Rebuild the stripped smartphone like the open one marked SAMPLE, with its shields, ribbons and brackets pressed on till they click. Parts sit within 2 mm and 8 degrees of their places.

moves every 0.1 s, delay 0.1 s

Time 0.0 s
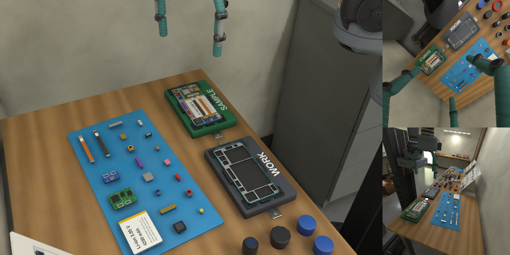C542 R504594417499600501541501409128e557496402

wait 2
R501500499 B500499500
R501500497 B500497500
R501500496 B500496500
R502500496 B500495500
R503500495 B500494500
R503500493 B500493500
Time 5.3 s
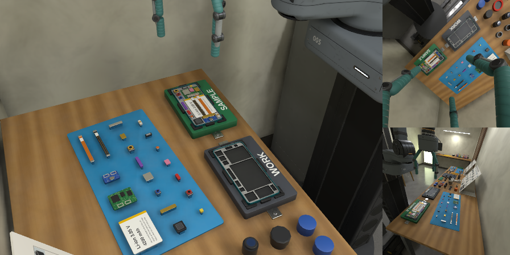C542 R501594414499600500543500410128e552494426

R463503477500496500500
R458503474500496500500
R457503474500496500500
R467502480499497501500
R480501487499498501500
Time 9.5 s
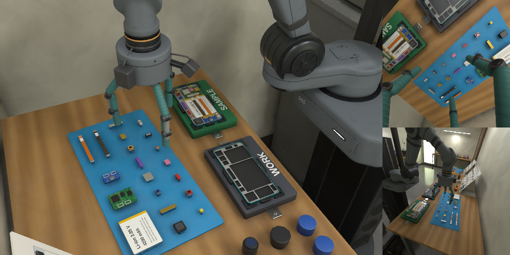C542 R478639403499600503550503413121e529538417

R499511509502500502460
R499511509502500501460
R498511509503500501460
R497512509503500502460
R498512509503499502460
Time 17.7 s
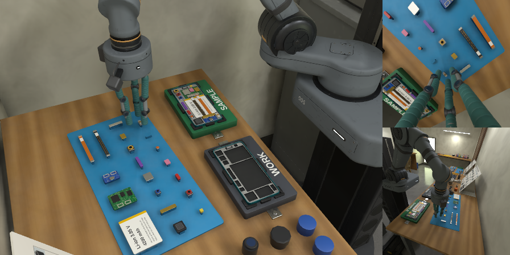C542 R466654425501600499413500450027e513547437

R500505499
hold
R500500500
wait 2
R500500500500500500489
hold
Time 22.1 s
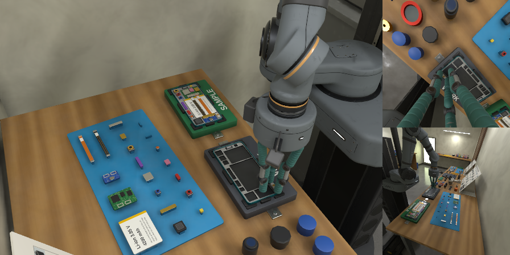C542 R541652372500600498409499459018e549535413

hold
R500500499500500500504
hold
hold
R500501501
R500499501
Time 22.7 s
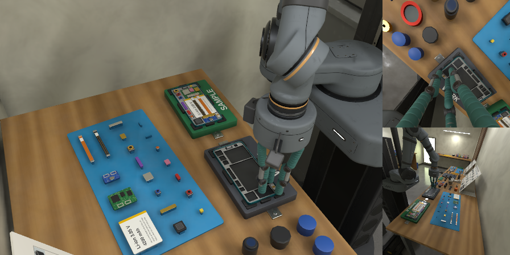C542 R541652371500600498409499459022e549535413

R500495500
R498492499500497500500
R493492496500492500500
R485494493500485500510
R477497488500476500500
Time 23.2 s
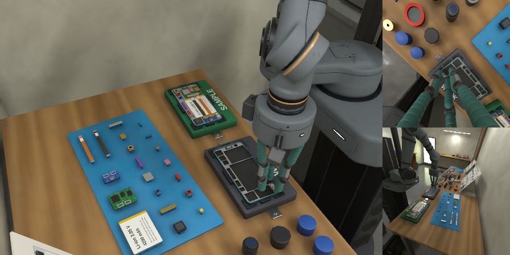C542 R538648370500600498413499451022e548535414

R470499485500468500500
R463500482500461500500
R459500480500456501500
R456500478499453501500e478514482
R456500478499452501500e476516482
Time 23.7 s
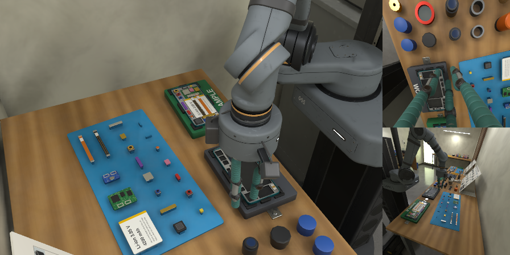C542 R520648361501600500463500407032e538541404

R455500479499452501500
R459503480499456501500
R465506482499462501500
R475510487499472501500
R486513493500484501500
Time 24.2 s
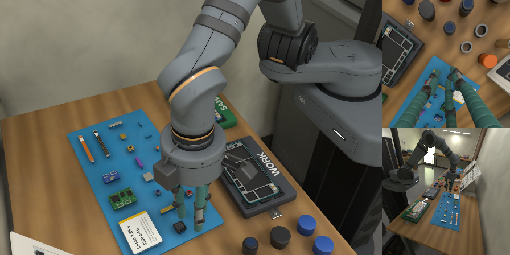C542 R499650350501600500540499408032e527549393

R494513496500492501500
R498510498
R500506500
R500503500499500501500
hold
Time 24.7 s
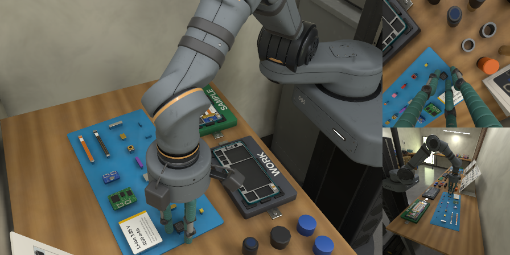C542 R496655349500600500549500413032e525552391

hold
hold
R500500500500500500489
hold
hold
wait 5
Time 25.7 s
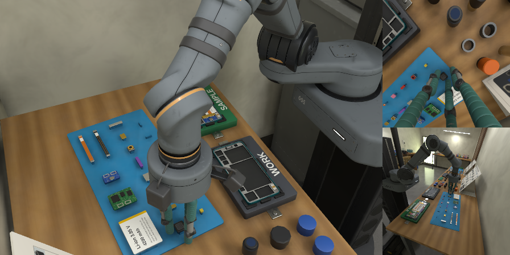C542 R496655348500600499550500413025e525552391

hold
hold
R500497500
R500494500
R504490502
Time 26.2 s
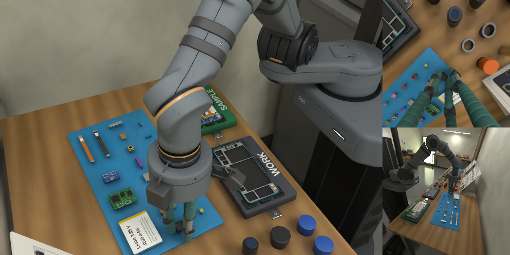C542 R496654348500600499550500413024e525551392

R511486505500501500500
R521485509500502500500
R532486513500502500500
R542490518500503500500
R548495521501504500500
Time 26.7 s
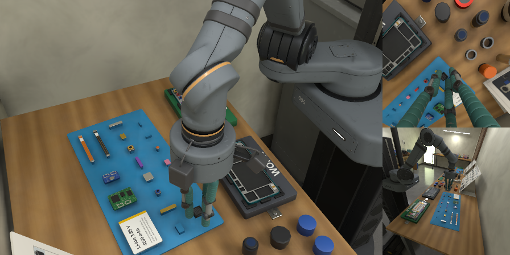C542 R509647354499600499547499412024e535543400

R548501521501504499500
R546505519501503499500
R537508516501503499500
R524509510
R512507505
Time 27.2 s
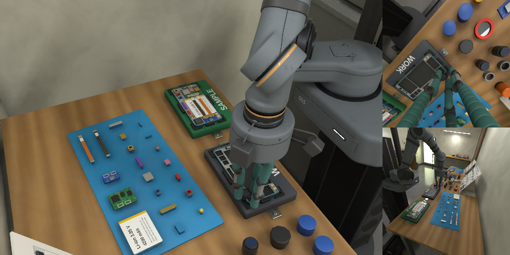C542 R530650364499600499542500409024e544538408

R504503502500500499500
hold
hold
hold
R500501499
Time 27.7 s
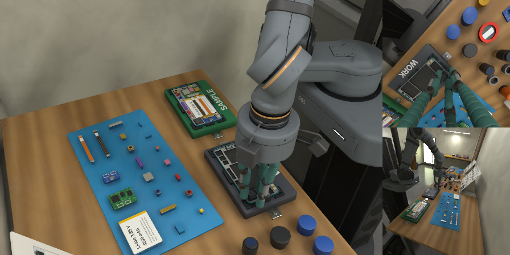C542 R531650364499600499541500409024e545538408

R501502499500499500500
R501503499
R500503500
hold
hold
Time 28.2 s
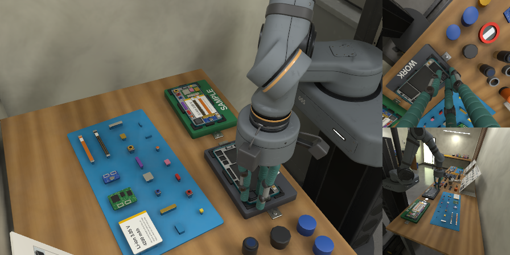C542 R532652364500600499542500409024e544539407

hold
R500499500
hold
hold
R500501500
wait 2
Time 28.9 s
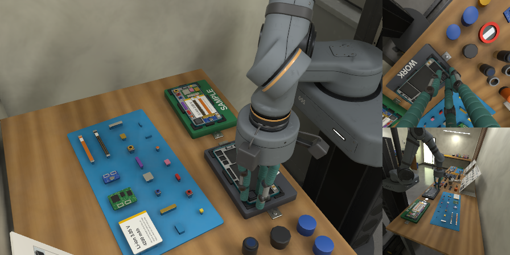C542 R532652364499600499542500409024e544539407

hold
R500500500500500499504
hold
hold
hold
R500498500
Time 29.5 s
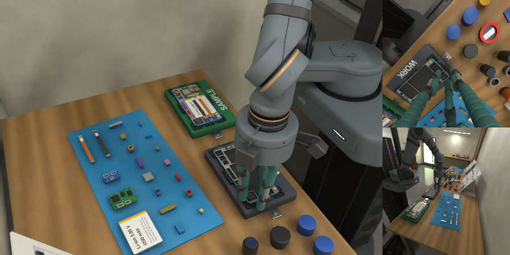C542 R532652364500600499542499409028e544539407

R500494500
R497492503
R492492507
R484494513500501500488
R474497521500503500500
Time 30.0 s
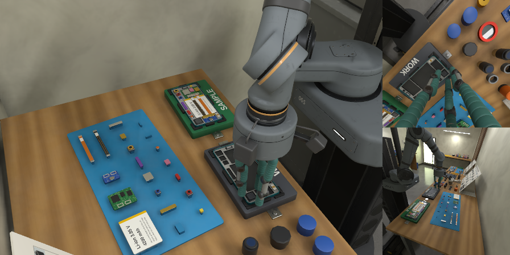C542 R529648366500600499542499409028e544538411

R466499528500504500500
R459500534500505500500
R455500536500505501500
R451500539501505501500
R450501541501505501500
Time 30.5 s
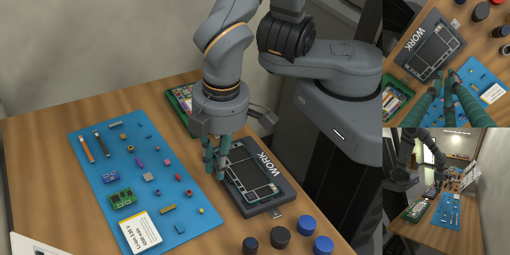C542 R508648383500600499535499406016e536538421

R450501540500505501500
R455503537500505501500
R461507531501504501500e478512512
R472512522501503501500
R483515513500502501500
